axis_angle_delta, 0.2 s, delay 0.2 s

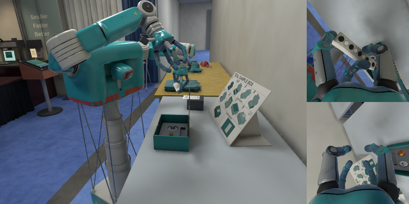R 538 -151 1212, 62 -4 -79, -52 73 -45, 45, tips 0 -29 123, 30 0 123, 0 29 123, -29 0 123. L 333 239 1014, -15 2 -99, 78 62 -10, 0, tips 0 22 119, 66 0 123, 0 17 79, -63 0 123. Base. Camera 866 -736 1319, -56 76 -34, 81 58 -5

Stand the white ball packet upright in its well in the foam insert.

right position: 0.0 0.0 0.0; gripper: 4.5; thumb: 0.0 0.0 0.0; index: 0.0 0.0 -0.1; middle: 0.0 0.0 0.0; ring: 0.0 0.0 0.0
left position: 2.2 -9.9 0.1; rotation: 0.23 -0.94 -0.27 11.8; gripper: 0.1; index: -0.6 0.0 0.1; middle: 0.0 0.0 0.1; ring: 0.6 0.0 0.1
base: 0.0 0.0 0.0
